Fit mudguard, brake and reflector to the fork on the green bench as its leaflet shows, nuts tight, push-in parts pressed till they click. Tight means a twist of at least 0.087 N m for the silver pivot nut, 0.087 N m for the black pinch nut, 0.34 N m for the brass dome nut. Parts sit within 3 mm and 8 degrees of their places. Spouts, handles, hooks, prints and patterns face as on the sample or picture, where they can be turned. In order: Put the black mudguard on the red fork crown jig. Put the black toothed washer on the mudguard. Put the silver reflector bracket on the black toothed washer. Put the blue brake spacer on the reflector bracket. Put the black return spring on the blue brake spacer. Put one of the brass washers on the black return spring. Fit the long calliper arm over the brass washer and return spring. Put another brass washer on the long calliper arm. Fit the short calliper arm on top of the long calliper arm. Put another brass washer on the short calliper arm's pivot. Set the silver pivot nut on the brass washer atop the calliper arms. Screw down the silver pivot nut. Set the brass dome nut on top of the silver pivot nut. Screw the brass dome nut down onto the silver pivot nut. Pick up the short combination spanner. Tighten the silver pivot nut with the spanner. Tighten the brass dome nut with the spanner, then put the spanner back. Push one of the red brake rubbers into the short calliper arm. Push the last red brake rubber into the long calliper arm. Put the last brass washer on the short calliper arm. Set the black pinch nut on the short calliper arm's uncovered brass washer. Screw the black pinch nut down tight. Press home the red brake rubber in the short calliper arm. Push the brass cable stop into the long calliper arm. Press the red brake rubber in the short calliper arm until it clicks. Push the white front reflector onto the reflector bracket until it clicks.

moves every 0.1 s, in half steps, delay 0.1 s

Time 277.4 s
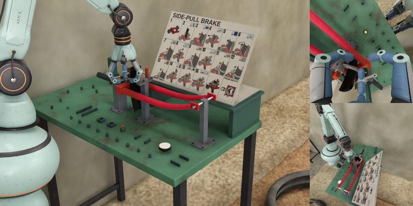C525 R466658632500600501410500543040t500472633i524514633m475514633e400544611

R473500527m501499500
R457500484m499501500
R481498476m498502501
R520500490
R534502493
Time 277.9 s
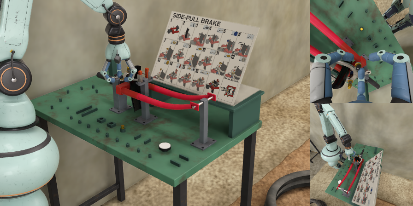C525 R462658635500600501410500543040t500472633i524514633m475516633e397543611

R526500486
R515500478m502495499
R506502483m504494498
R502502518m505496498
R497500550m504497498
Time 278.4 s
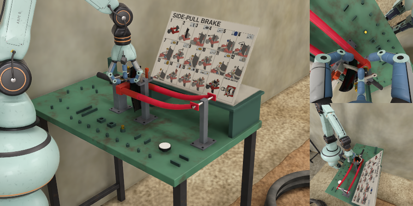C525 R466658632500600501410500543040t500472633i524514633m475513633e400544611

R473500527m501500500
R456500486m499501501
R483498477m499502501
R520500490
R532502495
